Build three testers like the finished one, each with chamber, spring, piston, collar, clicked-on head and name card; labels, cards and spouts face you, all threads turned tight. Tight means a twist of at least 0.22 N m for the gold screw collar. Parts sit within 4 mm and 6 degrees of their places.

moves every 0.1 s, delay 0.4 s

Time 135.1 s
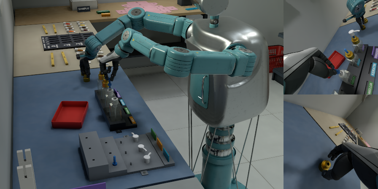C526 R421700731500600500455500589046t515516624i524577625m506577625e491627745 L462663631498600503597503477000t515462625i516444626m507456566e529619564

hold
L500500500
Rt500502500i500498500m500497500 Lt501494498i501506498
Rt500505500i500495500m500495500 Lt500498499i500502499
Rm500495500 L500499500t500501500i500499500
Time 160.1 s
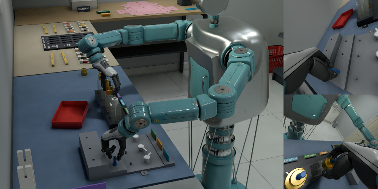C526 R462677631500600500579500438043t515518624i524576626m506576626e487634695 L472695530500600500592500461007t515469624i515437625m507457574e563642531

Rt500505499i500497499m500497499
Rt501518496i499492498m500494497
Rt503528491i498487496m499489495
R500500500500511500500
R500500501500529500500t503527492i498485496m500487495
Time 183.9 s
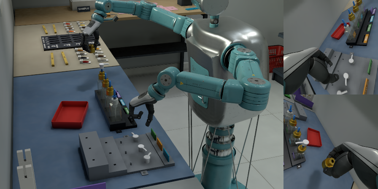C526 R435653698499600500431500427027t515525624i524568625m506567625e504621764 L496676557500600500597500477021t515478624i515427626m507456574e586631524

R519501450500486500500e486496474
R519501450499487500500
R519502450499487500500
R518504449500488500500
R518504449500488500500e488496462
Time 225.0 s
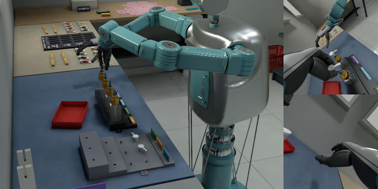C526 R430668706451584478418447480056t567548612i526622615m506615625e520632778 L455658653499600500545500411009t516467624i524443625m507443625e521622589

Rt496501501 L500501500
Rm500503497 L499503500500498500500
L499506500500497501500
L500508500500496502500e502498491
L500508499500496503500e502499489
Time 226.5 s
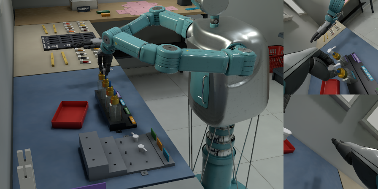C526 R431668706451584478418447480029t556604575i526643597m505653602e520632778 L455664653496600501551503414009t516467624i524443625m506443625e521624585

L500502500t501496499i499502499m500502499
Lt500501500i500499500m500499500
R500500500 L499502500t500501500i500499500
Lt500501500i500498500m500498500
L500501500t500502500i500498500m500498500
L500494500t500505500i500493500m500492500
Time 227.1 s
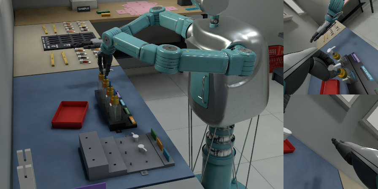C526 R431668706451584478418447480029t556604575i526643597m505653602e520632778 L455664653496600500551502414011t516468624i524442625m506442625e521624585

L500486499t500508500i500490500m500489500
L500479500500501500500t500505500i500492500m500492500
R500500499 L503477499500502500500t500502500
R502497494 L517485491500505500500
R504493486 L531497480500508499500e510497462
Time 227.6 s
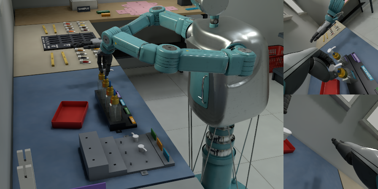C526 R431668706451584478418447480029t556604575i526643597m505653602e520632778 L455663653496600500551502414021t516473624i524437625m506436625e521624585

R508493470e484493489 L534506468500510499500
R512496458e476491482 L530512460500512499500
R514500451e470492475 L525516455500514499500
R515503449e468495471 L522518454500515499500
R515504449e467496465 L520519453500516499500
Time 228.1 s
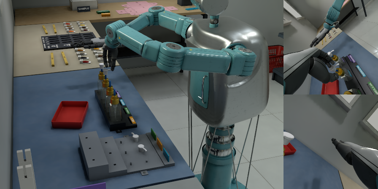C526 R432666702451584478418447480029t556604575i526643597m504653602e519631778 L464656647497600500543502410030t515476624i524431625m506431625e524620578

R516505449e468497461 L519520453500517499500
R515507450e470499459 L518519452500518499500
R515509450e472501455 L517519452499518499500
R514511451e475504452 L515520453499518499500
R514512453e479506452 L514520453499518499500
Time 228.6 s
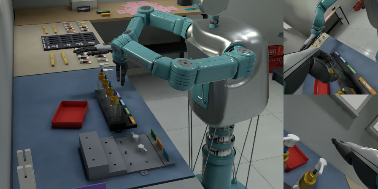C526 R439667676451584478418447480029t556604575i526643597m504653602e503628764 L476665623497600501518502402030t515476624i524431625m506431625e533628557

R511514464e486508462 L514521453499518499500
R507516477 L514521453499517499500
R503515490 L513521453499516499500
R501514497 L512522453499516499500
R500513500 L512522454499515500500
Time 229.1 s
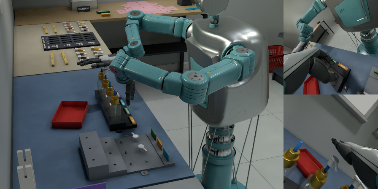C526 R447672650451584478418447480029t556604575i526643597m504653602e489629740 L485675598498600501485501401030t515476624i524431625m506431625e541636546

R500513500 L512523454499513500500
R501514500 L511523455499512500500
R500517501 L509524458499510499500
R499516501 L506520470499507499500e501502499
Re499504498 L503515482499504500500
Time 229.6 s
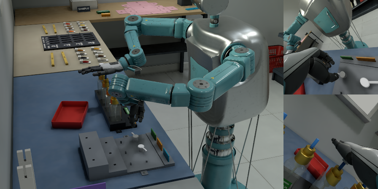C526 R448679646451584478418447480029t556604575i526643597m504653602e487634733 L492687573499600501457501410030t515476624i524431625m506431625e546641542

R500515501500500500500 L500508492499502500500
hold
L498500500
hold
hold
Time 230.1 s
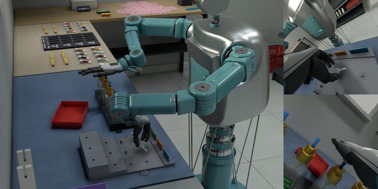C526 R448680646451585479418447480029t556604575i526643597m504653602e487634732 L496697557500600500446500416030t515476624i524431625m506431625e548644541

hold
hold
R499505501 L499507500
R500497501 L500514500
R500486500 L500517500
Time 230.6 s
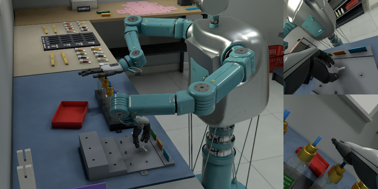C526 R448681646451585479417447480029t556604575i526643597m504653602e487634732 L496697556500600500445500416030t515476624i524431625m506431625e548644541

R499476502 L500515500
R496473514e506484517 L500509500
R492477527e510484529
R488482538e516489541
R487489544e520496545
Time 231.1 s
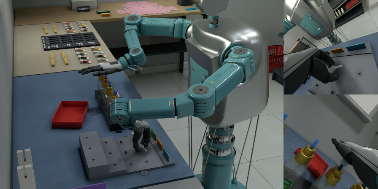C526 R448677646451585479417448480029t556604575i526643597m504653602e487633733 L496703556500600500445500416030t515476624i524431625m506431625e548646541

R486491547e524498545
R486496547e526500542
R486499545
R488504541
R491507530
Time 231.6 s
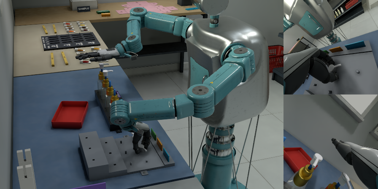C526 R443667664451584478418447480029t556604575i526643597m504653602e493627749 L496704556500600500445500416031t515476624i524431625m506431625e548647542

R495508517
R498506507
hold
hold
hold
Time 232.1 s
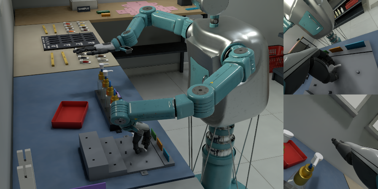C526 R437668684451584478418447480029t556604575i526643597m504653602e506629767 L496704556500600500445500416030t516476624i524431625m506431625e548647542

Lt500494500i500505500m500504500
hold
Lt500494500i500506500m500504500
L501500500t500495500i500506500m500505500
Lt499496500i500506500
Lt499496500i500506500m500505500
Lt499500500i500506500m500505500
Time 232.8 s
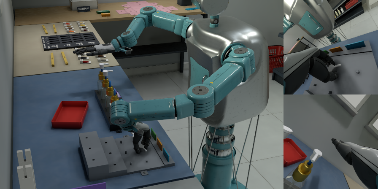C526 R437669685451584478418447480029t556604575i526643597m504653602e507630768 L496704556500600500445500416023t516472625i524434626m506433625e548647542

Lt500499499i499502499m500501500
Lt501491497i499504498m500502498
Lt502483494i498505497m500504497
Lt502480494i498509497m500507497
Lt502482494
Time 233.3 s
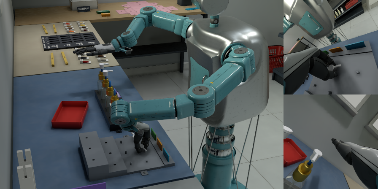C526 R437669685451584478418447480029t556604575i526643597m504653602e507630768 L496704556500600500445500416013t515468625i525442626m506439626e548647542

L500496501t502484495m499508497
L500489501
L498480504500498500500
L495470510500495500500
L491464519500491500500
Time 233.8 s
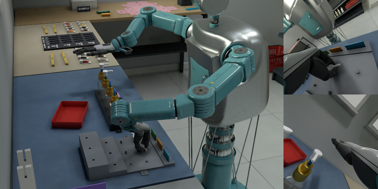C526 R437669685451584478418447480029t556604575i526643597m504653602e507630768 L496704556500600500445500416009t515465624i524442626m507439625e548647542

L487464529500487500500
L483466537500484500500e496485502
L482467540500482500500
L481468541501481500500
L481470541501479500500
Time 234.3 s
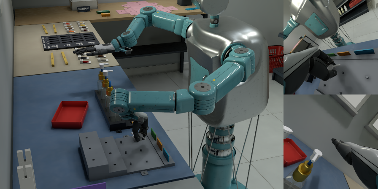C526 R437669685451584478418447480029t556604575i526643597m504653602e507630768 L494692561500600500452500413009t515465624i524442626m506440625e548643541

L481471542501478500500
L481471542500478500500e492485508
L481472543500478500500e491482510
L480473543500477500500
L480474544501478501500
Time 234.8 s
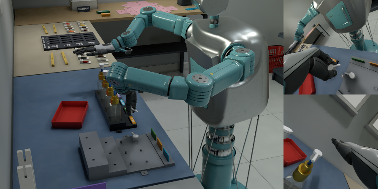C526 R437669685451584478418447480029t556604575i526643597m504653602e507630768 L484674582500600500483500401009t515465624i524442626m506440625e544636543

L480476544501479501500
L480477545500480500500
L479479546500480500500e485478527
L480488544500482500500e486481528
L482502539501485500500e486492526
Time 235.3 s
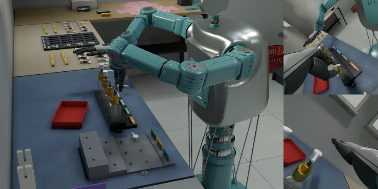C526 R437669685451584478418447480029t556604575i526643597m504653602e507630768 L474660605500600500524499403009t515465624i524442626m506440625e538627550

L486513528501489501500e490499518
L493518513500493501500
L499515503500496501500
L501509499
hold
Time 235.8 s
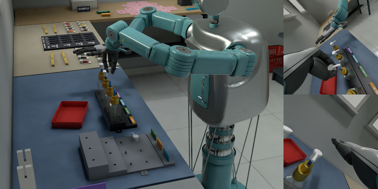C526 R437669685451584478418447480029t556604575i526643597m504653602e507630768 L464652628501600500554499416009t515465624i524442626m506440625e530619564

hold
hold
hold
L500503499501500500500
L501506499503500501500
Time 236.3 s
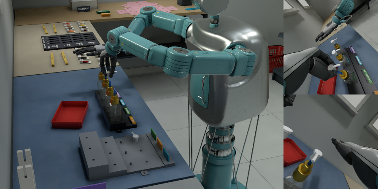C526 R437669685451584478418447480029t556604575i526643597m504653602e507630768 L462658631500600500560500420009t515465624i524442626m506440625e529620565

L502507498503499502500
L502508498503499502500
L501509499
L500509500
L500508500
L500508500
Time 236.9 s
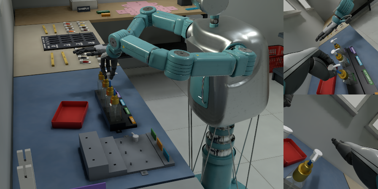C526 R437669685451584478418447480029t556604575i526643597m504653602e507630768 L462660631498600503561504421009t515465624i524442626m506440625e530622563

L500507499
L500508499
hold
Lt501485495i498510496
hold
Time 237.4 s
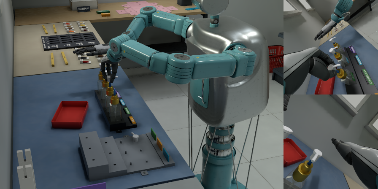C526 R437669685451584478418447480029t556604575i526643597m504653602e507630768 L462664631497600505561505421009t515465624i524442626m506440625e530625561

L500505499
Lt501488496i498507497m500505498
L500503500t500496499i499502499m500502499
L500502500t500501500i500499500m500499500
L499501500t500501500i500499500m500499500
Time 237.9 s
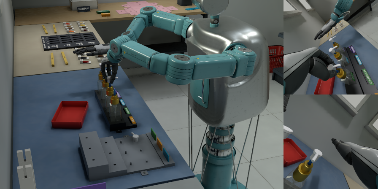C526 R437669685451584478418447480029t556604575i526643597m504653602e507630768 L462665631497600505561506421008t515465624i524443625m506440624e530625561

Lt500501500i500498500m500498500
L500501500t500502500i500498500m500498500
L500500500t500506500i500493500m500494500
L500493500t501508500i500490500m500491501
R500499499 L500485500i500493500m501494501
R502496494 L500478500500499500500
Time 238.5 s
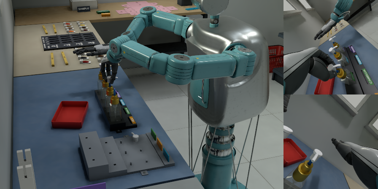C526 R437669685451584478418447480029t556604575i526643597m504653602e507630768 L462665631497600505561505421013t514467624i524440625m506439624e530625561

R504493486 L502475497500497500500
R508494471 L510481482500492500500e513483484
R512496459e475492469 L518491464500486499500
R515499451e471494459 L522502454500481499500
R515500449e472496454 L523511453499479499500
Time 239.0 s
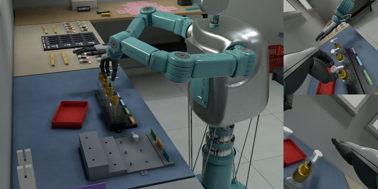C526 R437668684451584478418447480029t556604575i526643597m504653602e506630767 L462660631498600505561505421029t515475624i524431625m506430625e530623562

R515503449e475499452 L524517454499477499500
R515504450e478500449 L524519454499475499500
R516506449e482502448 L523522455499474499500
R515508449e486504447 L521525456499473498500
R515509450e490506448 L521526458500473498500
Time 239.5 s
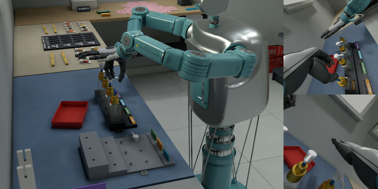C526 R443667663451584478418447480029t556604575i526643597m504653602e494627750 L471657613497600503580504440030t515476624i524431625m507430625e543617547

R515513454e494509450 L521530460500474499500
R511513464 L519535463499475499500
R507514477 L516539467499477498500
R503514490 L511544478500480499500
R501514497 L506546488500483499500
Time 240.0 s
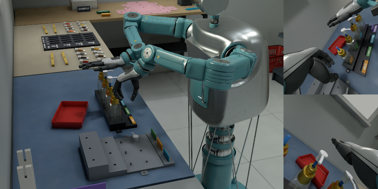C526 R452670636451584479418447480029t556604575i526643597m504653602e485628722 L483669589498600501599502484030t515476624i524431625m507430625e561620533

R499514500 L502538496500488499500
R499514501 L500526499500493500500
R500513501 L500513501
R500516501e500505498
R500516500
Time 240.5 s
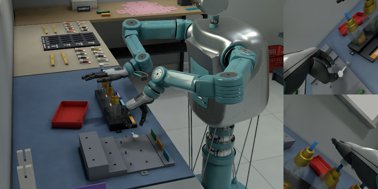C526 R455677625451584479418447480029t556604575i526643597m504653602e485634710 L491690575500600500597500523030t515476624i524431625m507430625e567630529

hold
R500511501
hold
hold
hold
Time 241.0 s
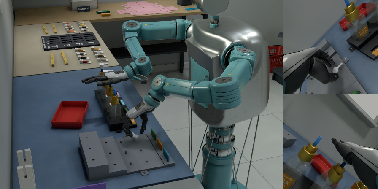C526 R455681624451584479418447480029t556604575i526643597m504653602e485635709 L491697575500600500596500529030t515476624i524431625m507430625e565633530

hold
L498500499
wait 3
R499504501
R499497501
R499486500
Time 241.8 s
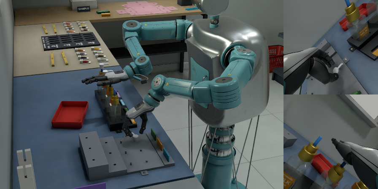C526 R455681625451585479417448480029t556604575i526643597m504653602e485635709 L491697575500600500596500529030t515476624i524431625m507430625e565633530

R499476502
R496473514e500483518
R492477527e501482530 L500501500
R489483538e503487541 L500507501
R487488544e506492547 L500513501
R485492547e510494550 L500516500
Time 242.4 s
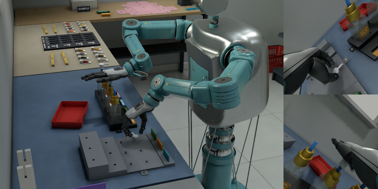C526 R455675625451585479417447480029t556604575i526643597m504653602e485633711 L490697575500600500596500529030t515476624i524431625m507430625e565633530

R485496547 L500516500
R487499545 L500510500
R488504541
R491507530
R495508517
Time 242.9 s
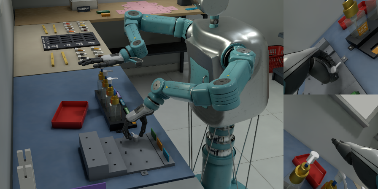C526 R449667645451584478418447480029t556604575i526643597m504653602e487626732 L491701575500600500596500529030t515476624i524431625m507430625e564635530

R497506507e503500506
hold
hold
hold
hold
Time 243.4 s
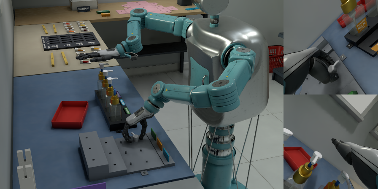C526 R444668662451584478418447480029t556604575i526643597m504653602e494629751 L491704575500600500596500529030t515476624i524431625m507430625e564636530

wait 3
Lt500496500i500504500m500505500
L501500500
Li500505500m500505500
Lt500497500i500505500m500505500
Lt500497500i500505500m500505500
Lt500497500i500505500m500505500
